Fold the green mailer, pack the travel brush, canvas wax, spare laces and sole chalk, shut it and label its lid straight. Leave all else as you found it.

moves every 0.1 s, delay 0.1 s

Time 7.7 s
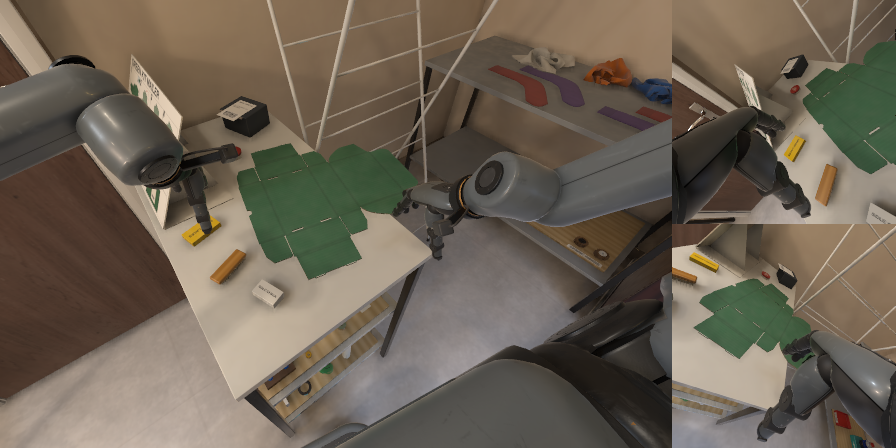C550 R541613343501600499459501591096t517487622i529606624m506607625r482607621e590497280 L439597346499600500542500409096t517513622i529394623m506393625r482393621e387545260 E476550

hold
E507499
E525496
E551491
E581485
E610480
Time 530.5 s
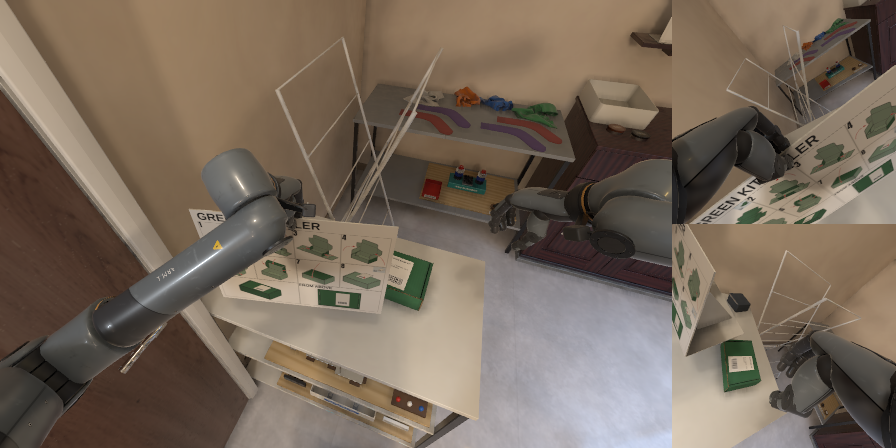C547 R585610348497600505462495592031t517523623i526570625m506571625r485571621e625530241 L478608355501600507484507402000t517461623i524447624m506447624r487447620e408601276 E500546

hold
hold
hold
hold
hold
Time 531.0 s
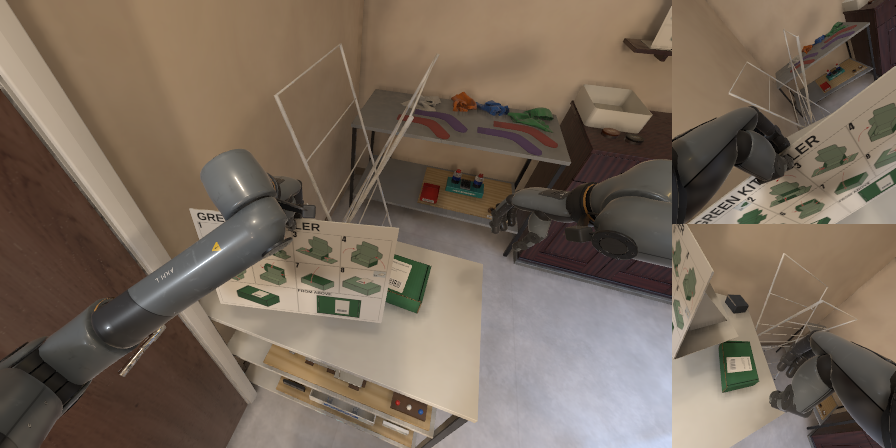C545 R586608351497600507462493592031t517523623i526570625m506571625r485571621e625531250 L478606358501600509484509402000t517461623i524447624m506447624r487447620e408602284 E500546

hold
hold
hold
hold
L498497494
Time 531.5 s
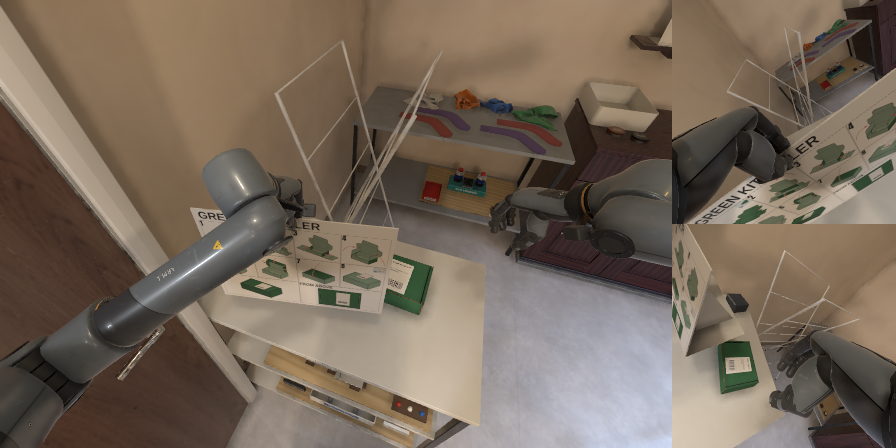C546 R586609350497600506462494592031t517523623i526570625m506571625r485571621e625530246 L478607357501600508484508402000t517461623i524448624m506447624r487447620e408601281 E500546

L486507502500502500500
L473516510500505500500
L467519511500506500500
L466518508500505500500
L467518505500505500500
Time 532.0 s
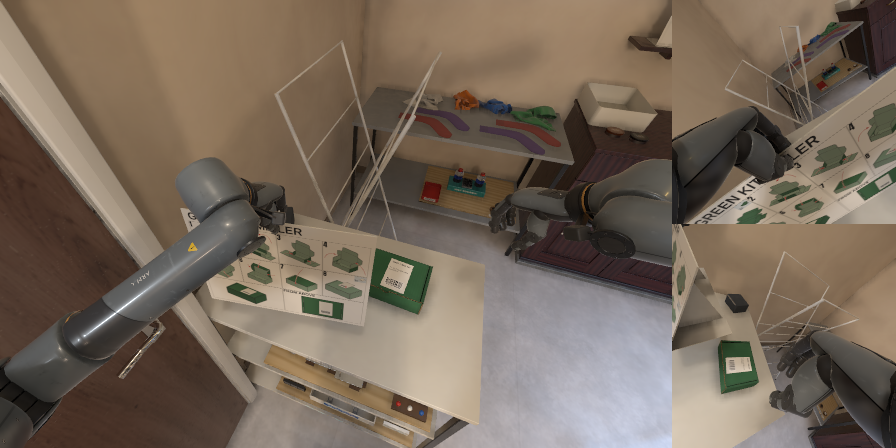C546 R586609350497600506462494592031t517523623i526570625m506571625r485571621e625530245 L465615359502600507476507403000t517461623i524448624m506447624r487447620e400601271 E500546

L469517504501505500500
L471518504501505500500
L472521505500505500500
L473523505500504500500t505473487m500509495
L475523503501504500500
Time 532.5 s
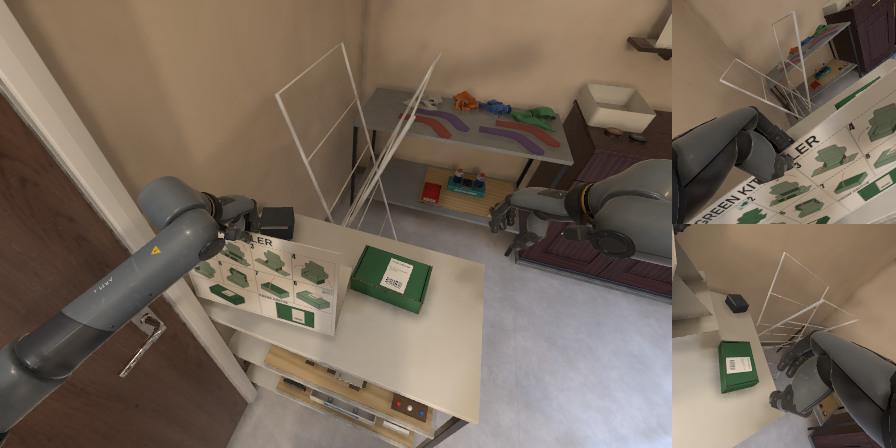C546 R585609350497600506462493592031t517523623i526570625m506571625r485571621e625530246 L449626363503600507467508406000t517461623i524448624m506447624r487447620e393599262 E500546

L477524501500503500500
L480523500500503500500
L485522500
L491522500
L496521500
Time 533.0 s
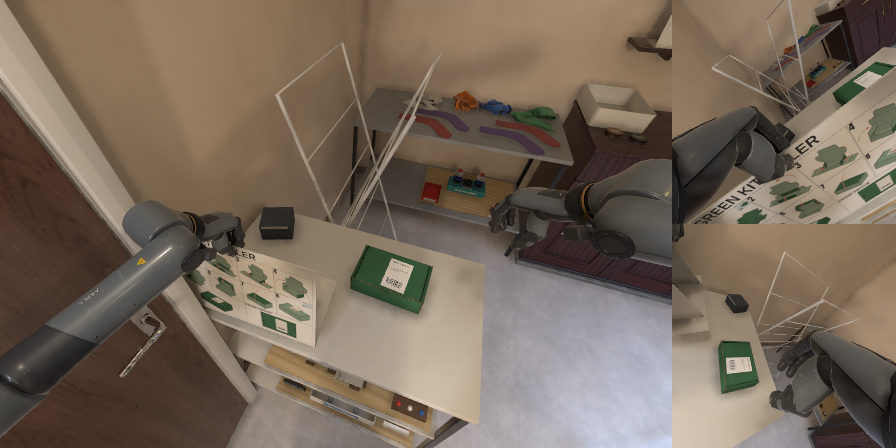C546 R586609350497600506462493592031t517523623i526570625m506571625r485571621e625530247 L440639363503600507463508407000t517461623i524447624m506448624r487447620e391600257 E500546

L499519500500501500500
L500510500
L501502499
hold
hold
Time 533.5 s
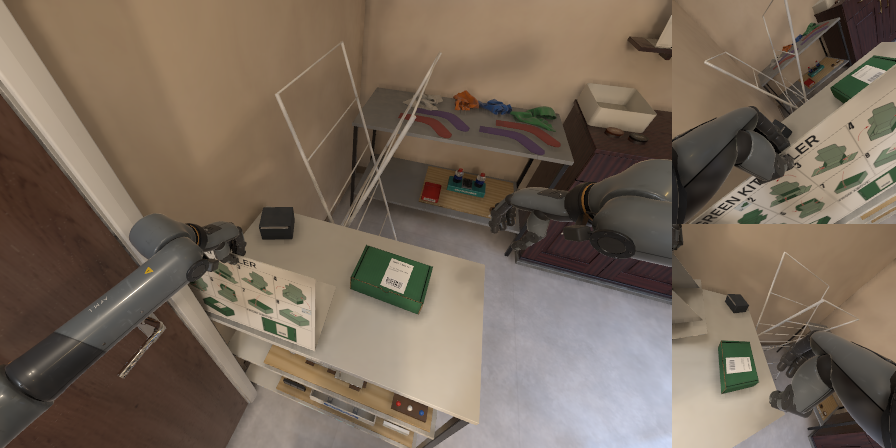C546 R586609350497600506462493592031t517523623i526570625m506571625r485571621e625530246 L439645363503600507462507408000t517461623i524447624m506448624r487447620e392601256 E500546

hold
hold
L500499501
L500500503
L500501505
